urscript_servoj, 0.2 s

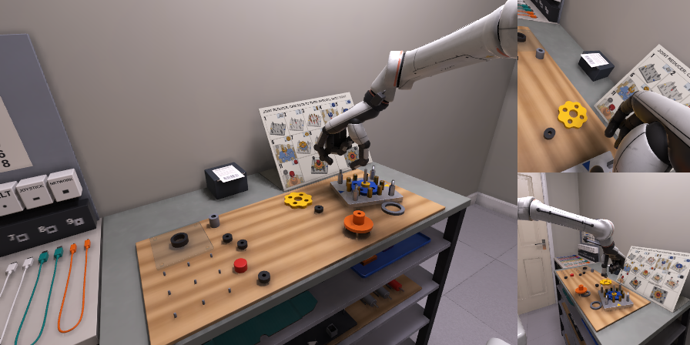R joints 34 14 92 14 65 -75, 609 -232 920, -6 6 -100, 98 19 -5, 31, tips 22 29 162, 23 101 159, 9 61 106, -14 57 94, -30 55 84. Torso joints 332. Base. Camera 187 414 1257, 71 -56 -42, -65 -76 -8
servoj([0.5908, 0.2362, 1.6028, 0.2461, 1.1402, -1.3124])
rq_move(196)
set_thumb([0.022, 0.029, 0.162])
set_index([0.023, 0.101, 0.159])
set_middle([0.009, 0.061, 0.106])
set_ring([-0.014, 0.057, 0.094])
set_little([-0.030, 0.055, 0.084])
set_torso([0.332])
set_base([0.000, 0.000, 0.0000])

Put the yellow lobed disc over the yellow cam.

servoj([0.5194, 0.1699, 1.7057, 0.2277, 0.9403, -1.0425])
rq_move(215)
set_thumb([0.024, 0.039, 0.155])
set_index([0.024, 0.097, 0.157])
set_middle([0.009, 0.062, 0.105])
set_little([-0.030, 0.056, 0.084])
set_base([0.000, 0.000, 0.0001])
